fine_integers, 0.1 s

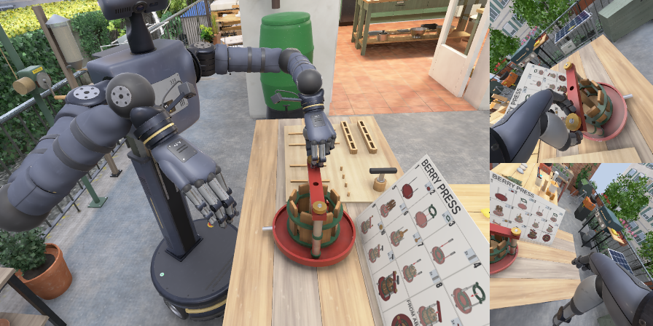R 538 -290 386, 0 0 -100, 100 0 0, 96, tips 15 -12 123, 21 106 124, 4 106 125, -13 107 122, -28 104 102. L 572 105 241, -1 0 -100, -70 72 1, 39, tips 15 -20 125, 23 -74 125, 7 -74 125, -10 -40 66, -21 -39 60. Base. Camera 842 -534 745, -51 62 -59, 81 58 -10
53755,-28991,38646,-22205,-22219,2,9600,1494,-1208,12305,2111,10565,12424,395,10633,12532,-1254,10669,12162,-2815,10436,10223,57229,10490,24065,11816,-28988,-116,3902,1511,-1984,12459,2343,-7391,12501,676,-7381,12492,-971,-3997,6624,-2106,-3941,5970,0,0,0

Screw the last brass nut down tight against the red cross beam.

53750,-28988,38647,-22204,-22218,0,9600,1492,-1200,12307,2112,10562,12425,393,10631,12533,-1256,10666,12164,-2816,10434,10224,57240,10479,24096,11817,-28991,-118,3018,1510,-2581,12459,2343,-6991,12601,676,-6981,12592,-976,-4049,6564,-2175,-3948,5928,-9,0,-1
